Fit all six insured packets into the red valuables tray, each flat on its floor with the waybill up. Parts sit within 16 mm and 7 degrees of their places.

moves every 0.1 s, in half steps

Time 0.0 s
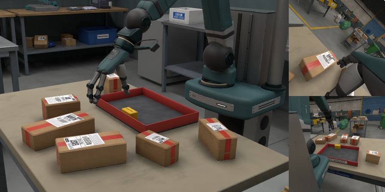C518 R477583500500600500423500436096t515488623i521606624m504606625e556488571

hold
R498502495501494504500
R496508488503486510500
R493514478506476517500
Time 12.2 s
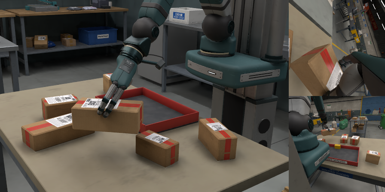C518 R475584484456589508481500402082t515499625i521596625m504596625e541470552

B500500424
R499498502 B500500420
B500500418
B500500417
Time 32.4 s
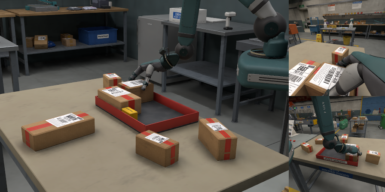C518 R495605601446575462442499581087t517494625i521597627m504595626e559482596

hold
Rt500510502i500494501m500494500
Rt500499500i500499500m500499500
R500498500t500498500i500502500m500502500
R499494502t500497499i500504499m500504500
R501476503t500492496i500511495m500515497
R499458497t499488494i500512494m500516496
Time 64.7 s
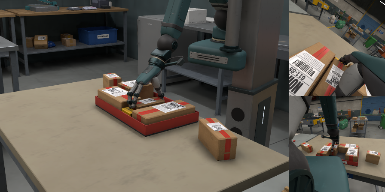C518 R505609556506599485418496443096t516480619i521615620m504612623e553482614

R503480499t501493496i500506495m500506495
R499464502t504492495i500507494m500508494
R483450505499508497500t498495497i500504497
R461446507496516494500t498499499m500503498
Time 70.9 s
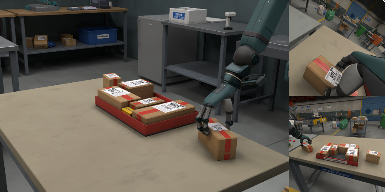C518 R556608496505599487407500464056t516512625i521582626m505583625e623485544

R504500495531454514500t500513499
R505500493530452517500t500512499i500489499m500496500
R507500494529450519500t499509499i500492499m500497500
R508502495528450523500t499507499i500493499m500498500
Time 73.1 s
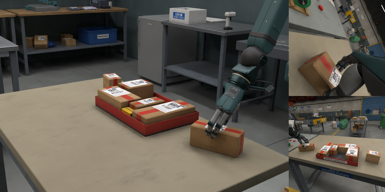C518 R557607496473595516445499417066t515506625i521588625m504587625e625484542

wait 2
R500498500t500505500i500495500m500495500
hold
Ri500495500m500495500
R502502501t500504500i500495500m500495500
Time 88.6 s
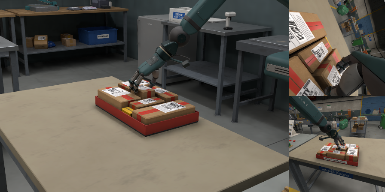C518 R501601576478592532417500444051t516513624i521580625m505580626e599491585

Rt500525495
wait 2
Rt500512499i499492499m500495499
R500500500t501500500i500499500m500499500
Rt501498500i500502500m500502500
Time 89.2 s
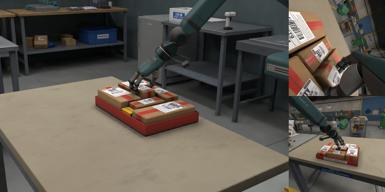C518 R501601576478592532417500444054t515512624i521581625m505581626e599492585

R501494498t501496500i500504500m500504500
R504476499t500490500i500510500m500510500
R509454499t500488500i500512500m500511500
R529434502t499492500i500507500m500507500
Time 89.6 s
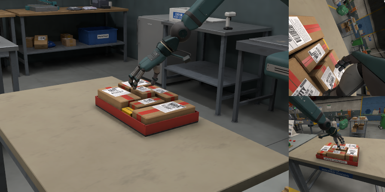C518 R502595576478592532417499444074t516502625i521592626m505591626e601488585

R552420504t499498500
R574412508
R586410510
R582418509t500501500
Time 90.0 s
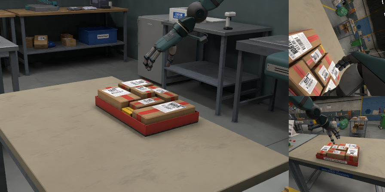C518 R518576577477592532417499444075t515502625i521592626m505592626e617473587

R572432507
R555450507501500498500
R537464505
R518480502
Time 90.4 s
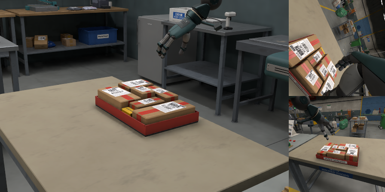C518 R528567578477592532417499444075t515502625i521592626m505592626e632465589

hold
hold
hold
R502500501
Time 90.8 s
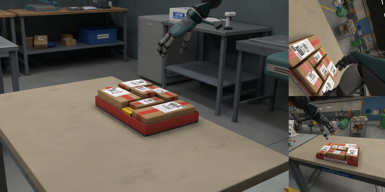C518 R528566578478592532417499444075t515502625i521592626m505592626e633465589

hold
hold
hold
hold
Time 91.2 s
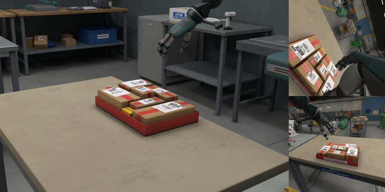C518 R528566578478592532417499444075t515502625i521592626m505592626e633464589

hold
hold
hold
hold
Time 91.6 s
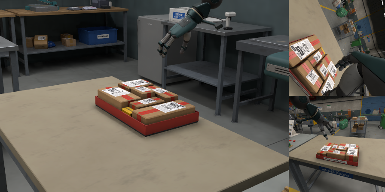C518 R528566578478592532417499444075t515502625i521592626m505592626e633464589

done
